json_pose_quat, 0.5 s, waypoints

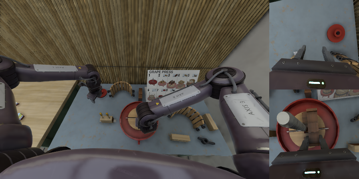R 347 -31 132, 40 2 -92, 8 -100 1, 34. L 480 347 142, 7 28 -96, 97 -22 1, 57. Base. Camera 132 10 732, 62 6 -78, 10 -99 0
{"right": {"position": [0.347, -0.031, 0.132], "rotation": [0.004, -0.978, -0.039, -0.204], "gripper": 0.034}, "left": {"position": [0.480, 0.347, 0.142], "rotation": [0.087, -0.774, -0.617, -0.114], "gripper": 0.057}, "base": [0.000, 0.000, 0.000]}

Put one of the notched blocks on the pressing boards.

{"right": {"position": [0.347, -0.030, 0.122], "rotation": [0.004, -0.977, -0.039, -0.207], "gripper": 0.000}, "left": {"position": [0.480, 0.346, 0.142], "rotation": [0.088, -0.774, -0.617, -0.115]}}
